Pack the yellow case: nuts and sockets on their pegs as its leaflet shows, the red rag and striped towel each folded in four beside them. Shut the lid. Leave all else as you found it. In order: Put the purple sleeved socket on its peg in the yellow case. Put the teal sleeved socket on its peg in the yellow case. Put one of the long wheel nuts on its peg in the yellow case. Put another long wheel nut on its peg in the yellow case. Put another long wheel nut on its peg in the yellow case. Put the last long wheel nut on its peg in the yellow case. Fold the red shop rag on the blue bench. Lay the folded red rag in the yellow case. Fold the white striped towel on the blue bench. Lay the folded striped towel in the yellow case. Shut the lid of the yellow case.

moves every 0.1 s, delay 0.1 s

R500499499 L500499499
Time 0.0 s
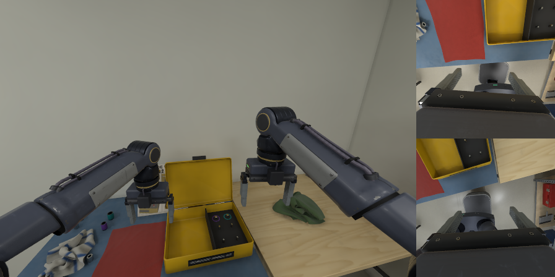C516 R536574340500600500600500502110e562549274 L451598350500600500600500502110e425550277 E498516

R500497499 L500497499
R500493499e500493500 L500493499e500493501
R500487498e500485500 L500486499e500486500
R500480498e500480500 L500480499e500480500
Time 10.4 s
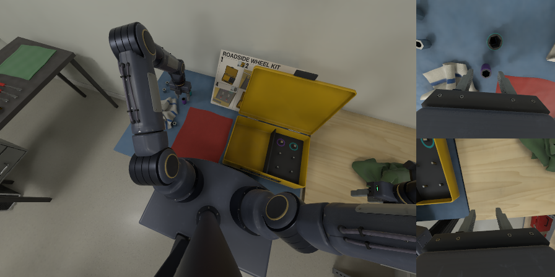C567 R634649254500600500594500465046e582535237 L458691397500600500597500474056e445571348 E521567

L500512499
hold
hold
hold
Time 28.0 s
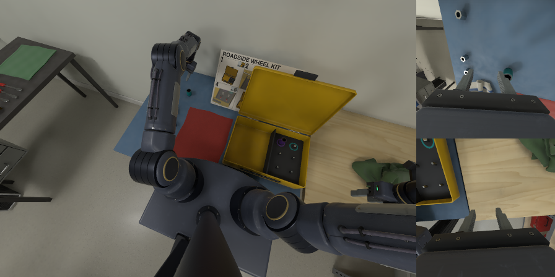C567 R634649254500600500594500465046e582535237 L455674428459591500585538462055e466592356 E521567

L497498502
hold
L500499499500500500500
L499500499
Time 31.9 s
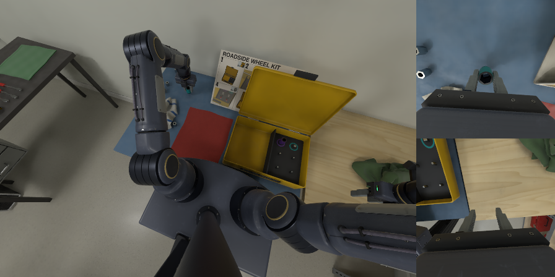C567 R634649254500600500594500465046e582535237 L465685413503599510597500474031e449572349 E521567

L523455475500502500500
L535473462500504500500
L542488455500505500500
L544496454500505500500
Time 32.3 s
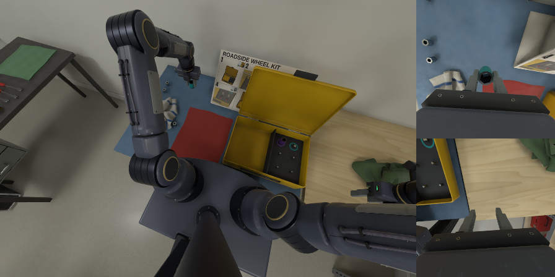C567 R634649254500600500594500465046e582535237 L475669404504599510596500471031e452560341 E521567

L544500453500505500500
L544500453500504500500
L544500453499504500500
L546501452499505500500
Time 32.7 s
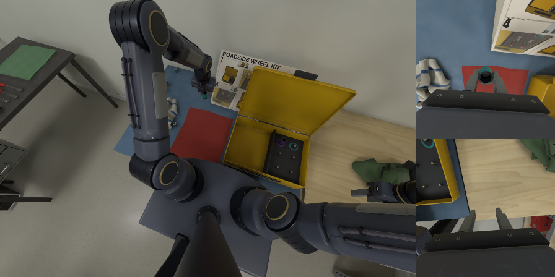C567 R634650254500600500594500465046e582535237 L494668384504599511593500464031e461552334 E521567

L545501453500505500500e527493486
L546500453500505500500
L547500457500504500500
L549500458500504500500
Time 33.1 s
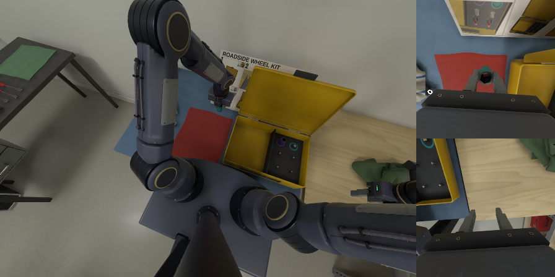C567 R634650254500600500594500465046e582535238 L516669361504599510590500457031e478548325 E521567

L552500461500505499500
L555500464499505499500
L555500468499505500500
L557500471500505500500
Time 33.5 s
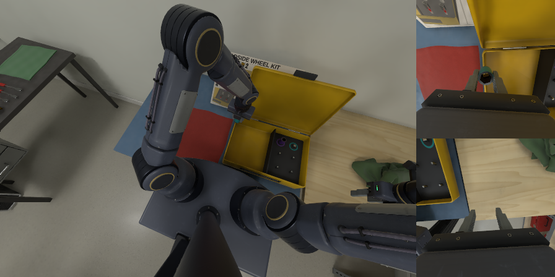C567 R634650254500600500594500465046e582535238 L536669347505599509588500452031e489549320 E521567

L558500474500505499500
L559500477500504499500
L562500478500504499500
L560500480501505499500
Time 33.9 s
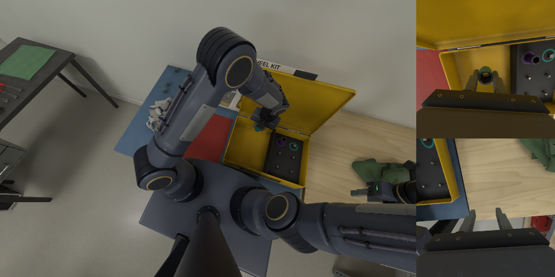C567 R634650254500600500594500465046e582535238 L562670335505599509584500446031e505556313 E521567

L561500480500505499500
L561500480500505500500
L560500481500504500500
L556500482501504499500
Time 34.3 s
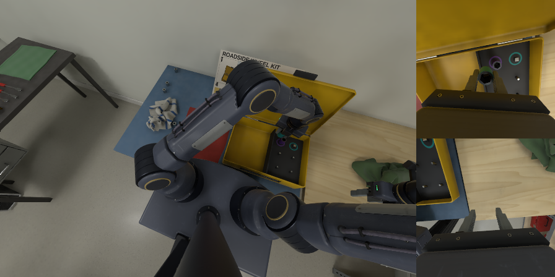C567 R634650254500600500594500465046e581535238 L589670326505600508580501440031e520570307 E521567

L548499484500504499500
L535499489500503499500
L518499495
hold
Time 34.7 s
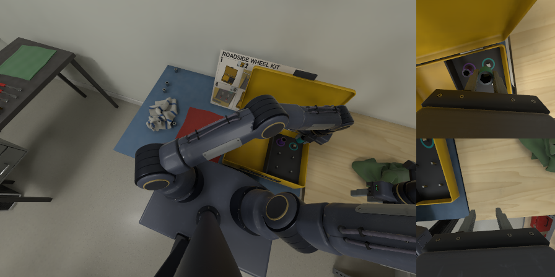C567 R634650254500600500594500465046e581535238 L609671319505600508577501436031e532589301 E521567

hold
L498498500
hold
hold
hold
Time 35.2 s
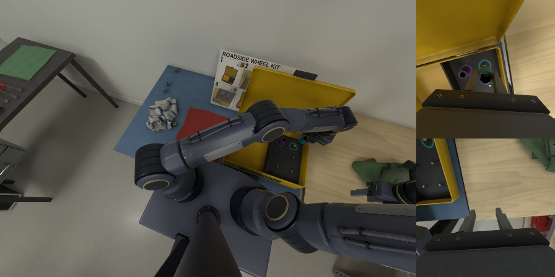C567 R634650254500600500594500465046e581535238 L611671319506599508577500436031e532591300 E521567

hold
hold
L497499500
hold
L498498500
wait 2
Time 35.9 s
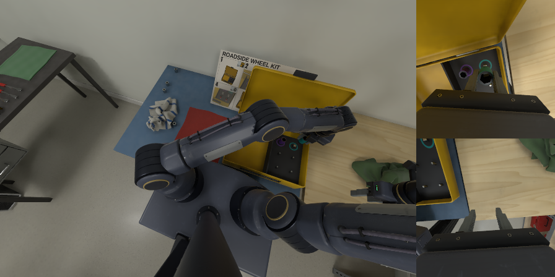C567 R634650254500600500594500465046e581535238 L610671319506599508577501436031e532590300 E521567

L497514498500501499500
L496528497
L496531498
L498524499
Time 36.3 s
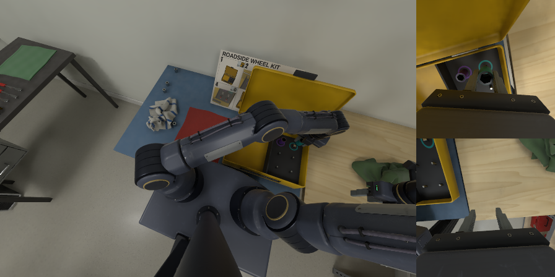C567 R634650254500600500594500465046e581535238 L609678319507599508576500435031e533592301 E521567

L499512499
L499503499
hold
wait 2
L498499500
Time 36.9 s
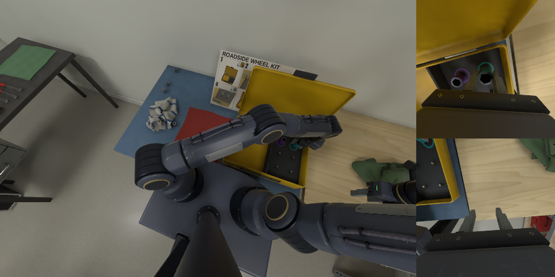C567 R634650254500600500594500465046e581535238 L609684319507599508576500435031e533596301 E521567

L498501500
L498503500
L498504500
L498504500
L498506500
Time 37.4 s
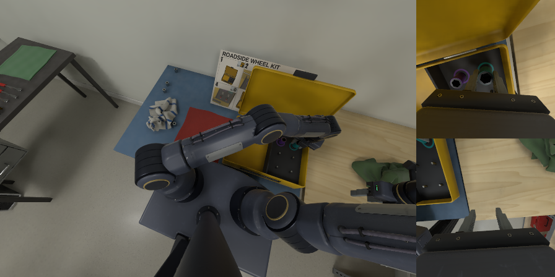C567 R634650254500600500594500465046e581535238 L610685319507599508576499435031e534596301 E521567

L498505500
L498504500
L498503500
L498502500
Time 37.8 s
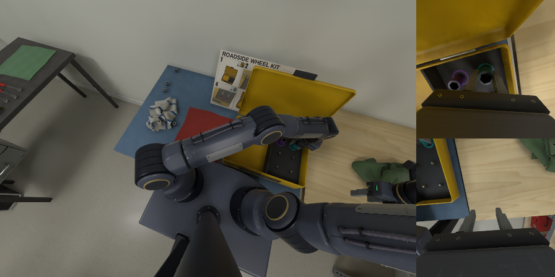C567 R634650254500600500594500465046e581535238 L609687319507599508576500435031e534598301 E521567

L498502500
hold
L498499500
hold
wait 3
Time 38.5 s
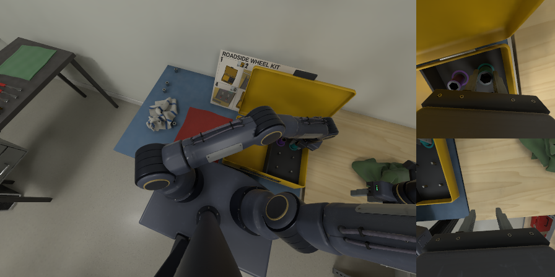C567 R634650254500600500594500465046e581535238 L609687319507599508576500435031e534598301 E521567

hold
L498498500500500500515
L498496500
L498492500
L498486500501500500500
L498475499
L495465500
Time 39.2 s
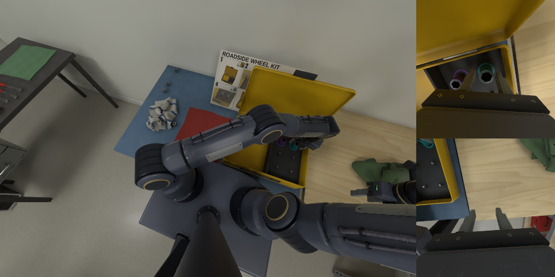C567 R634650254500600500594500465046e581535237 L609685319507599508576500435046e533596301 E521567

L479464507500498500500
L460471515499497500500
L446484521499496501500
L441495522499495501500
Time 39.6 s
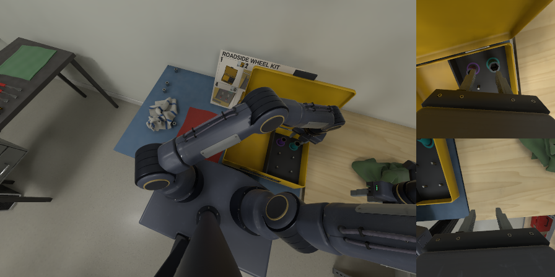C567 R634650254500600500594500465046e581535238 L601671322507599508577500437046e526579304 E521567

L439501523499494501500
L438502523499494501500
L438501523499495501500
L438501523499495501500
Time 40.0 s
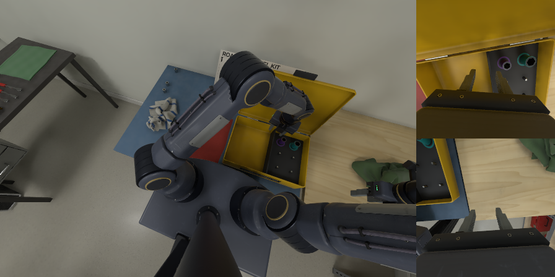C567 R634650254500600500594500465046e581535238 L576671333506600507582499443046e513563312 E521567

L439501523499495501500
L440501523499495501500
L438501523499494501500
L439502523499494500500
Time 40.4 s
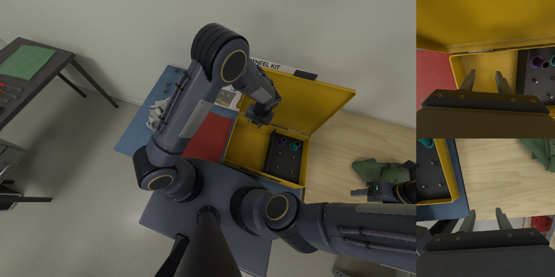C567 R634650254500600500594500465046e582535238 L550671343505600506586499449046e498554319 E521567

L438502524499494500500
L440501524499495501500
L441501525499495501500
L441501527499495501500
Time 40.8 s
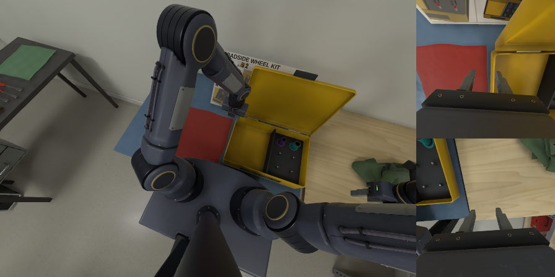C567 R634650254500600500594500465046e582535238 L521672355504600505591499458046e479550327 E521567

L442502528499495501500
L441502531500494501500
L443502532500494501500
L444501534499494500500
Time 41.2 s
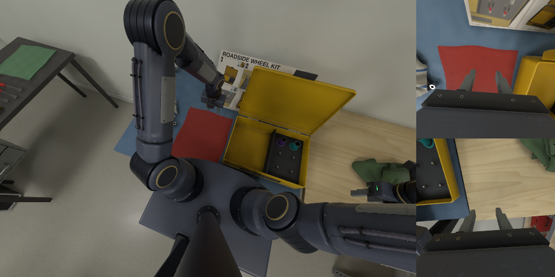C567 R634650254500600500594500465046e582535238 L499673366502600504593499464046e467550331 E521567

L445502535499495500500
L446502537500495501500
L448501538500495501500
L448501538499494501500
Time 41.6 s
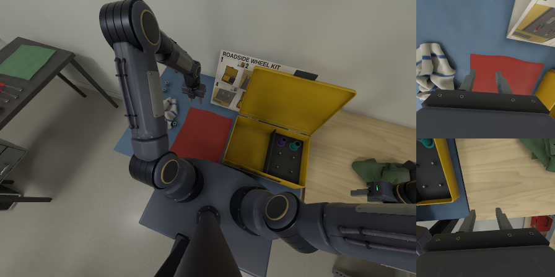C567 R634649254500600500594500465046e582535238 L473674384501600503596499473046e451555337 E521567

L448502538499494500500
L447502539500495500500
L448502538500495501500
L449502537499495501500
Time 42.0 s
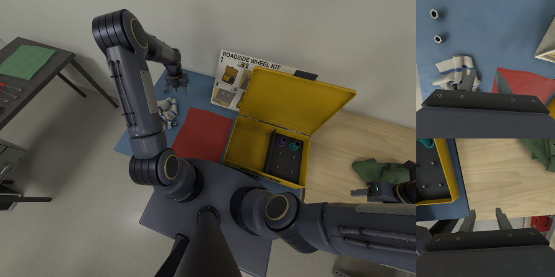C567 R634649254500600500594500465046e582535237 L454675399501600502598499480046e443562342 E521567

L450502537500495501500
L452501535500495500500
L459501529500496500500
L471501521500497501500
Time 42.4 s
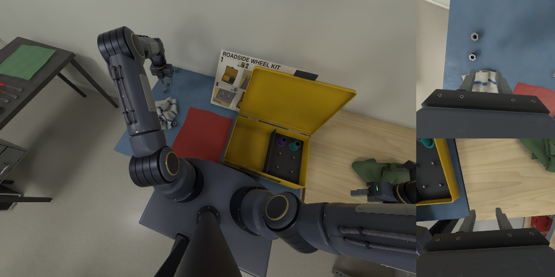C567 R634649254500600500594500465046e582535237 L432676415500600500599500487046e435576349 E521567

L485500512
L495499503
hold
hold
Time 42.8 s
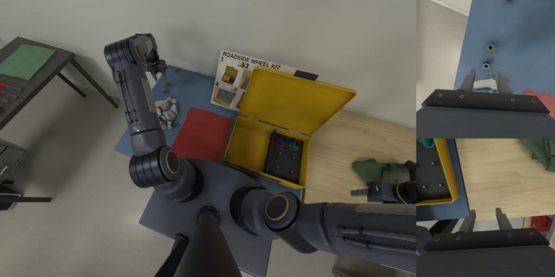C567 R634649254500600500594500465046e582535237 L424676421500600500600500490046e434583351 E521567

hold
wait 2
L501499499
L502499500
hold
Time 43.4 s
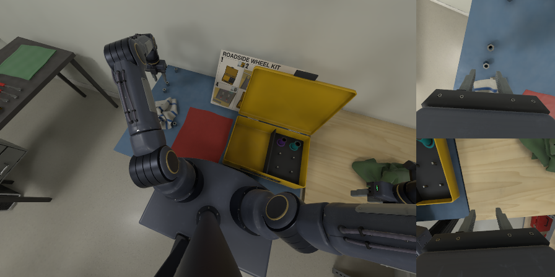C567 R634649254500600500594500465046e582535237 L425676421500600500600500490046e434583351 E521567

hold
hold
L500516496500494499500
L501532494500488499500
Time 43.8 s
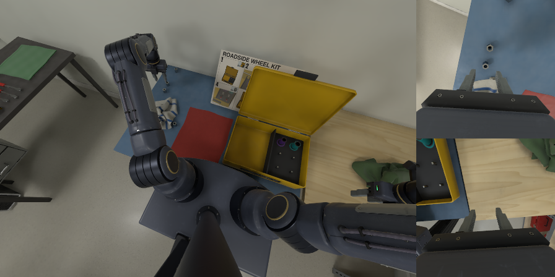C567 R634649254500600500594500465046e582535237 L425679421500600500600500493046e434584352 E521567

L501538493500489499500
L501533496500493500500
L500528498
L500524499
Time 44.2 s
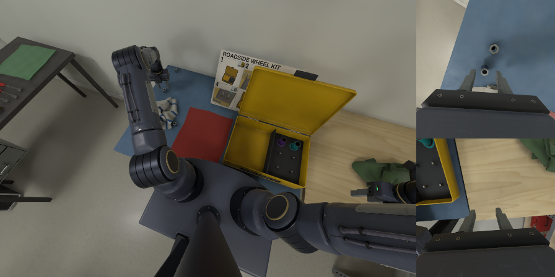C567 R634649254500600500594500465046e582535237 L426692419500600499600500505046e434590354 E521567

L500515498
L500504499501500500500
hold
hold
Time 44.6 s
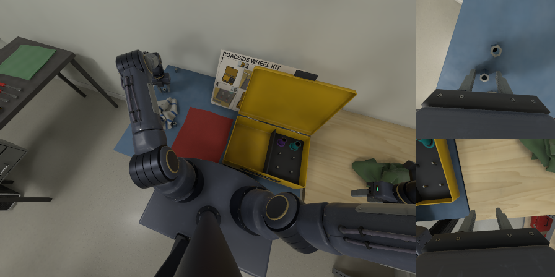C567 R634649254500600500594500465046e582535237 L425698419500600500600500505046e434595355 E521567

L500499499500500500460
L500499499500500500460
L500499499500500500460
hold
L500499499500500500461
hold
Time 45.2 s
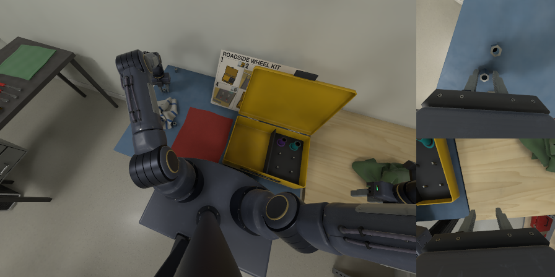C567 R634649254500600500594500465046e582535237 L425698419500600500600500505025e434595355 E521567

hold
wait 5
L500496499
L500480499
L500461499
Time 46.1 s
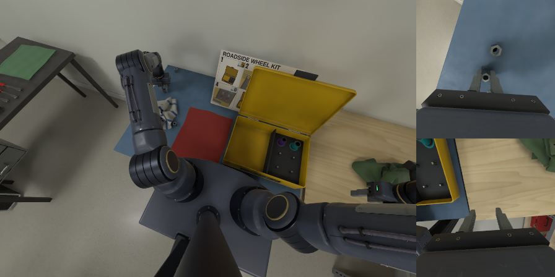C567 R634649254500600500594500465046e582535237 L426697419500600500600500505018e434594355 E521567

L503447496
L510443491
L525453480500502500500e506455481
L539471469499503500500
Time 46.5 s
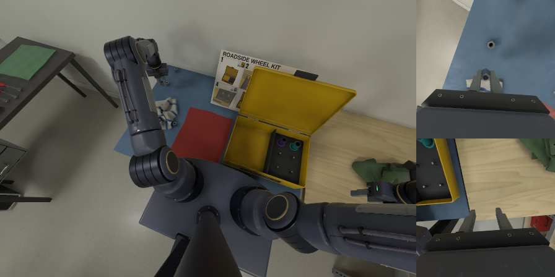C567 R634649254500600500594500465046e582535237 L428675417500600501600500505018e435574348 E521567

L549484463500504500500
L550494461500504500500
L551499460499504500500
L552499460499503499500
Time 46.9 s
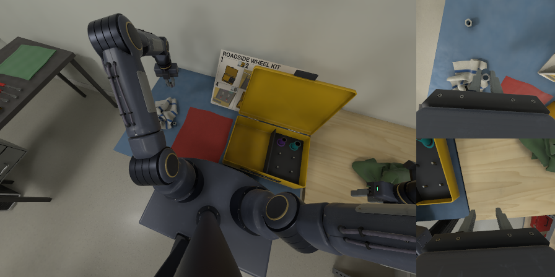C567 R634649254500600500594500465046e582535237 L446669403500600501600500500018e441562341 E521567

L550499461500503499500
L550499461500503500500
L551500460500503500500
L552499460500504500500
